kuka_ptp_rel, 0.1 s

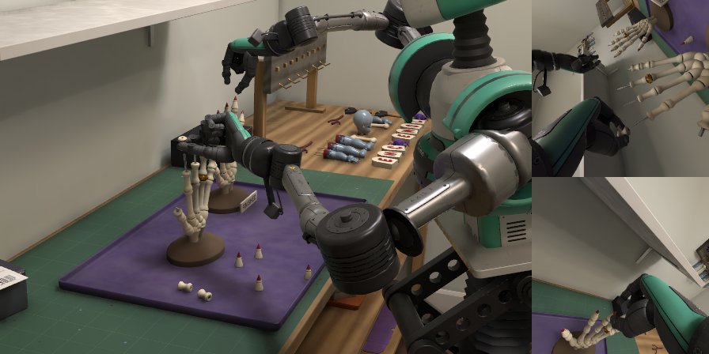R joints 20 104 7 136 51 -92 90, 458 -399 303, 27 -28 -92, 64 -66 39, 11, tips 15 29 124, 15 65 125, 6 44 74, -10 40 66, -21 39 60. L joints 75 30 -83 115 -27 -35 13, 548 -119 246, 98 -19 -4, 17 96 -22, 1, tips 15 -35 124, 16 -57 126, 6 -46 62, -10 -43 55, -22 -42 51. Torso joints 194. Base. Camera 489 1299 644, -6 -95 -31, -100 5 3

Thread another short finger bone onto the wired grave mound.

R: PTP_REL {A1 0.04, A2 -0.03, A3 -0.05, A4 -0.01, A5 -0.02, A6 0.01, A7 -0.03}
R: GRIP(10.5)
L: PTP_REL {A1 -0.45, A2 -0.06, A3 0.15, A4 -0.06, A5 -0.56, A6 0.10, A7 0.28}
L: GRIP(0.0)
